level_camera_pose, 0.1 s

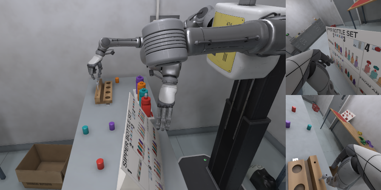R -318 541 1157, 0 100 0, -66 0 -75, 15, tips 15 29 135, 16 73 136, 7 47 80, -11 43 71. L 86 487 627, 0 100 0, 21 0 98, 104, tips 9 10 133, 25 -112 135, 6 -113 135, -11 -113 131. Base. Camera 696, 0 51 86, 100 -1 0
R420635539500600500434500425015t500500500i500500500m500500500r500500500 L521622407500600500521500598104t500500500i500500500m500500500r500500500 B500500500

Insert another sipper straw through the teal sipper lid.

R420640539500600500434500425014i500499500m500501500r500500499
